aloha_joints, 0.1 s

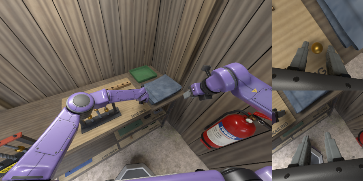R joints 158 89 47 134 56 108 11, 422 -319 315, 43 0 -90, 0 -100 0, 32. L joints 92 -5 63 64 65 58 42, 599 -106 64, 42 -16 -90, -36 -93 0, 40. Torso joints 816. Base. Head -5 46. Camera 130 -7 683, 69 -6 -72, -9 -100 0
[1.607, -0.083, 1.091, 1.119, 1.140, 1.006, 0.733, 0.42, 2.752, 1.547, 0.821, 2.344, 0.972, 1.888, 0.191, 0.34, 0.816, 0.000, 0.000, 0.000, -0.086, 0.802]

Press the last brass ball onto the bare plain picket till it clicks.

[1.535, -0.117, 1.075, 1.032, 1.129, 0.963, 0.724, 0.42, 2.753, 1.548, 0.822, 2.345, 0.971, 1.889, 0.191, 0.34, 0.816, 0.000, 0.000, 0.000, -0.087, 0.802]
